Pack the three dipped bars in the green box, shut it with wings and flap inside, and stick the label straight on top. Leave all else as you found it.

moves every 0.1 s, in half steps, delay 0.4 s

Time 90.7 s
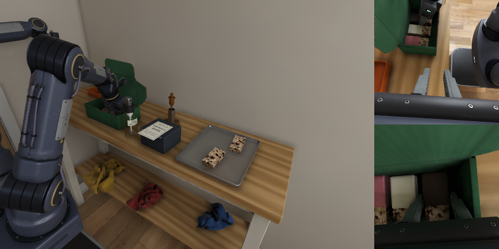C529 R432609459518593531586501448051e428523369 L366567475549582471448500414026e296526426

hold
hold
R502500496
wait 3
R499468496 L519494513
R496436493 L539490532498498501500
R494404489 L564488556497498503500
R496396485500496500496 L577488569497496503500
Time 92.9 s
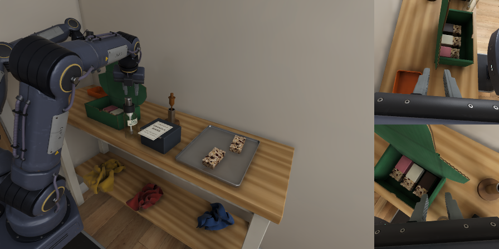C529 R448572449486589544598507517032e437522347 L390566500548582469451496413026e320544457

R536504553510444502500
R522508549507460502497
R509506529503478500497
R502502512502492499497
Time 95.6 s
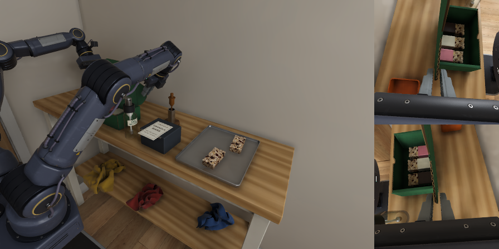C529 R458577459450582530554502584013e453537372 L396577496549582470450498414013e317542456

hold
hold
hold
R496500495500510500500 L498500494500490500500
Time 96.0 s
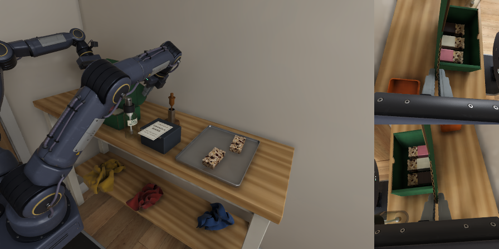C529 R458577459451582530554502584006e453536371 L396577496549582470450498414006e317542456

R494500492500520500500 L495498488500480500500
R490500488499530498500 L493498485501470502500
R489500486499536498500 L494498484501464502500
R487500487499538498500 L496498483501462502500
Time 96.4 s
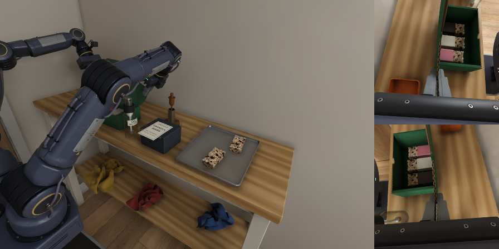C529 R458577459451582530554502584002e453536372 L396577496549582470450498413002e317542455

R487500487499538498500 L495498481501460502500
R485500489499540498500 L498498481501460502500
R484500490499540498500 L499498480501460502500
R484500490499540498500 L500498482500460500500
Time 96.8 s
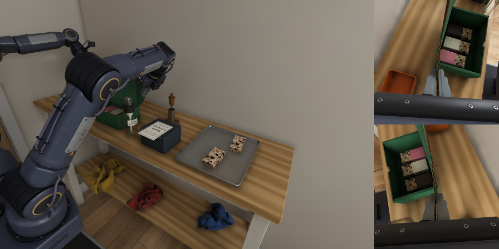C529 R457577457459582540571501570002e449531363 L395577494554582482470499404002e310536448

R484500493499538498500 L502498480500462500500
R484500493500540500500 L503498482501460502500
R482500494500540500500 L505498481501460502500
R483500496500540500500 L505498481500462500500
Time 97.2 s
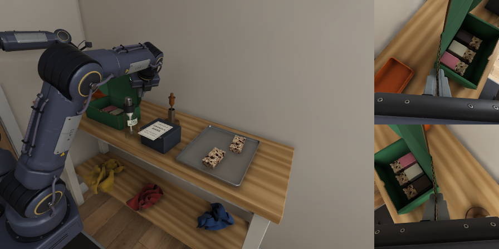C529 R454577455472582550588501548002e443526354 L394577490557582498499499400002e305530438

R482500497499538498500 L506500482500462500500
R483500498500538500500 L509498482500460500500
R483500498500538500500 L509498482500462500500
R484500500500538500500 L510498484500462500500
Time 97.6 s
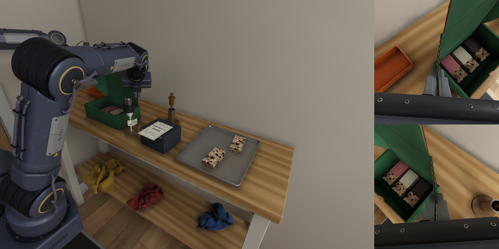C529 R451577454487582556598501521002e438523347 L395577487555582515527499404002e303525428

R483500501500538500500 L510500484500462500500
R483500501500540500500 L513500484500460500500
R481500502500540500500 L513500484500462500500
R483502501503538497500 L513500484503464497500
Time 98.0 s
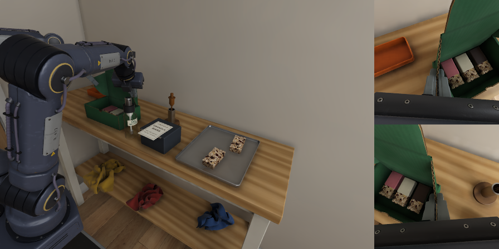C529 R447577454505582557600500490002e434521343 L396577483548582531556500417002e303523422

R482504500507536496500 L510502484508464494500
R483508496516532492500 L508508481515468490500
R482512491524526488500 L503512479521476485500
R486516486530516486500 L496516480529486481500
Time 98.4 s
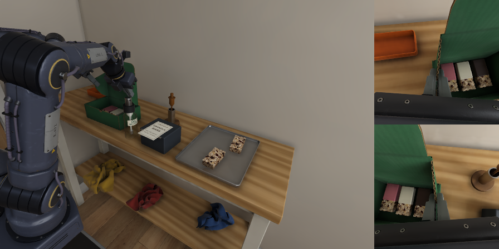C529 R444577454520582554594500466002e432521344 L398577481538582543574500433002e305522422

R486520483533508483500 L492520481532492479500
R489522483533502481500 L490522482533496481500
R492522484535500479500 L492524484533498481500
R493522485532500479500 L491524486533500481500
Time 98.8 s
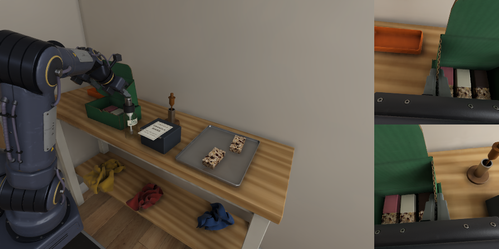C529 R441579454537572559585500447002e429520344 L399579478535572560587500450002e306521420

R493524488532502479500 L491524486533500481500
R494520492527502483500 L494522489527500483500
R496516495523500487500 L496518493520500486500
R497508497 L499510496511500491500
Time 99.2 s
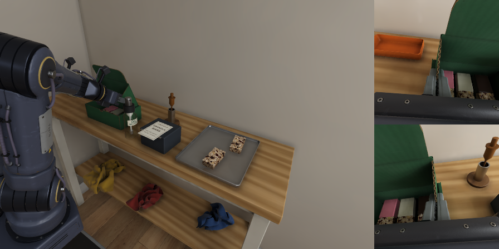C529 R439584450547547575584502446002e429520339 L397584474543547577587499451002e303521416

R499502498505500496500 L500504497
hold
hold
R497498500500500500512
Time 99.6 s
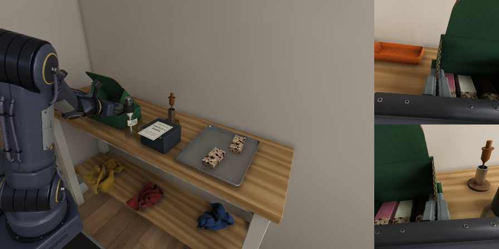C529 R438588449550530581585503447002e427519344 L396587473547530583587498451002e307521419

hold
hold
hold
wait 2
R499496496
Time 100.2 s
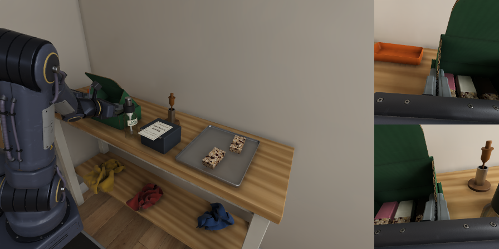C529 R437588449550529581584503447006e427519345 L397588473547529583587498451002e308521420

R490490475
R479478452496500498507
R474454443485500494500
R477432444471498493519
R482422447458496490500
R491420451451494491500
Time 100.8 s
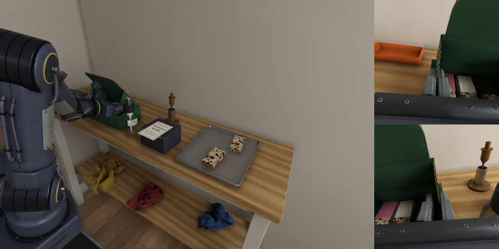C529 R437587447550530581584503447014e427519343 L397588472548529583587498451002e308521420

R493422457447492489514
R495426468443482487500
R499434486445470486505
R502448512450458487500
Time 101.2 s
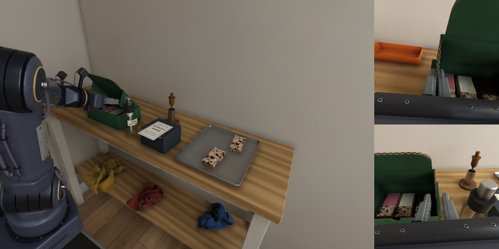C529 R432575436551541576585489448028e432523325 L397588472548529583587498451002e308521420

R500464531457452489505
R500470541460446489500
R502474543461444491505
R503476542461444491500
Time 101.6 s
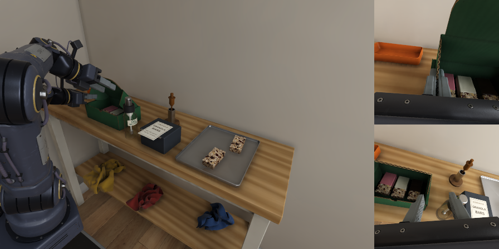C529 R431560430547563562589466468047e434524321 L397588472548529583587498451002e308521420

R506478539464444491504
R505478537464444491500e474488578
R503478539464444491504
R490484547463446489500
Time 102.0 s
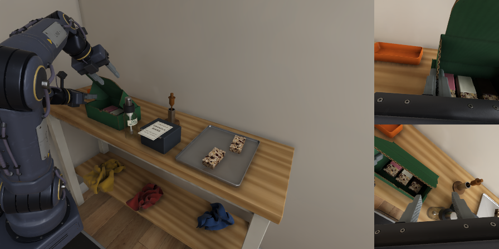C529 R431554437530578555589457513057e431521330 L397588472547529583587498451002e308521419

R480496558465452490500
R462514565472466492500
R454524564481478492500
R452524555488486495500
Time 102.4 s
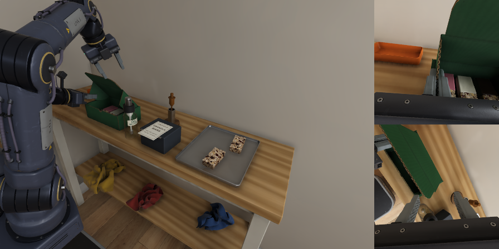C529 R432549446514591539570463561065e424519352 L397588472547529583587498451002e308521419

R464516538493492495500
R480508519
hold
hold
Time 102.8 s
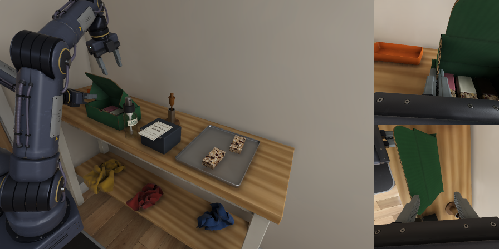C529 R426552458512596525553473580065e420522370 L397588472548529583587498451002e308521419

hold
R494512487
R488526476
R484534471
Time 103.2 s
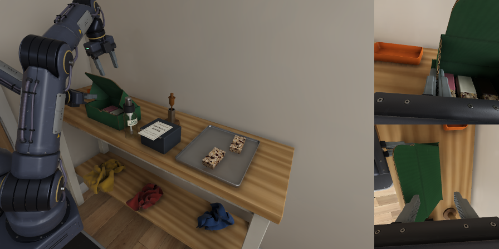C529 R421554464513597522550474583065e417524377 L397588472548529583587498451002e308521419

R488538476
R490544482
R494550487
R498550494497498500500
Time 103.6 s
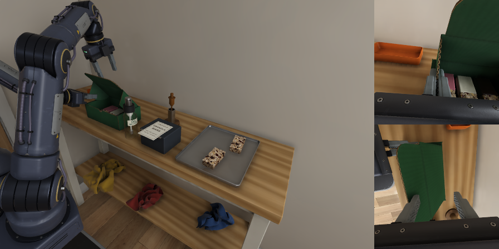C529 R419558460513596523550474583065e418522372 L397588473548529583587498451002e308521420

R500550497494498502500
R505548506491500505500
R510544512489500506489
R512536518
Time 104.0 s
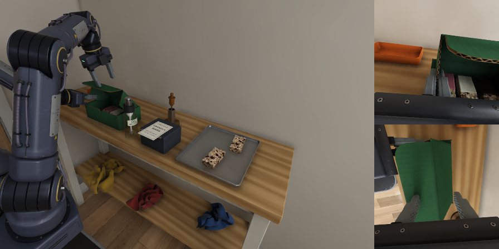C529 R418567458513597522550475583065e419521368 L397588473548529583587498451002e308521420

R510528515500500500478 L499498498500500500510
R504516505 L499498496
R499506498 L500498490
R498504494 L492492478
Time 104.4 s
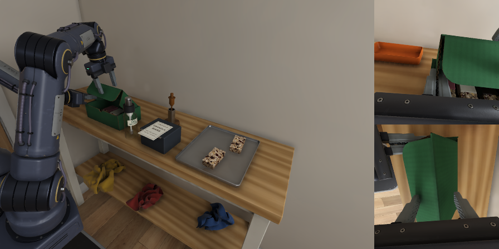C529 R419574460509598516550481584065e420523371 L397588473548529583587498451002e308521420

L479486465500502497505
L460478463
R499502498502500499500 L446476472500500500500
R496510493511500494500 L446476485
